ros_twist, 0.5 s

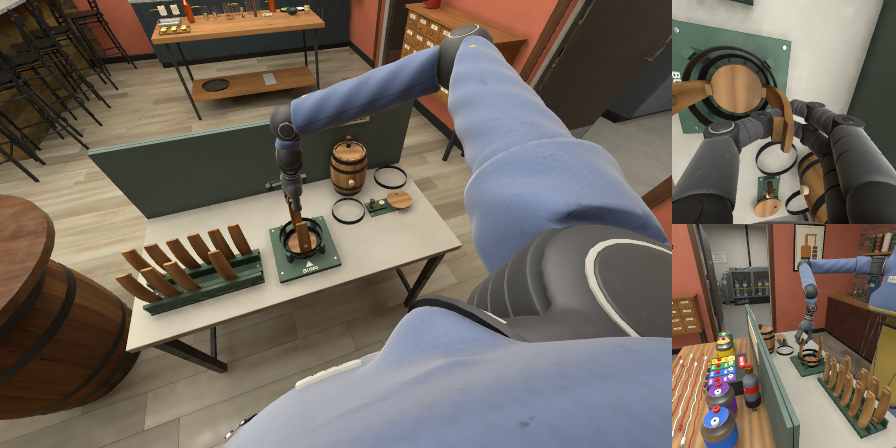R 770 -226 197, 23 -1 -97, 96 -15 23, 4, tips 0 -13 175, 15 15 178, -15 12 177. Base. Camera 123 -45 892, 54 -31 -79, -50 -87 0

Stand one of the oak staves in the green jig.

twist: {linear: {x: -0.001, y: 0.000, z: 0.001}, angular: {x: 0.00, y: 0.00, z: 0.00}}
gripper: {position: 0.011}
thumb: {thumb_x: 0.000, thumb_y: -0.024, thumb_z: 0.005}
index: {index_x: 0.000, index_y: 0.020, index_z: 0.003}
middle: {middle_x: 0.000, middle_y: 0.024, middle_z: 0.005}
cmd_vel: {linear: {x: 0.000, y: 0.000}, angular: {z: 0.000}}
